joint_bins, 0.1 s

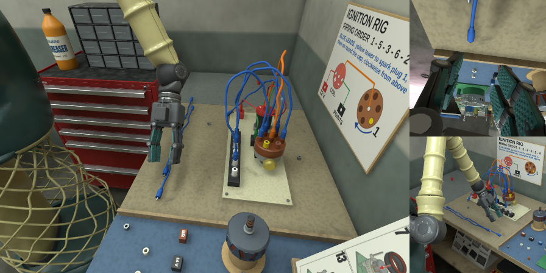R joints 140 -7 -14 121 -37 -42 -28, 548 -426 121, -31 -58 -75, 81 -57 11, 49. Torso joints 657. Base. Camera 507 -868 520, 27 74 -61, 94 -35 -1

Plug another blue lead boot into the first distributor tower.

122 122 128 128 125 123 127 111 128 128 128 128
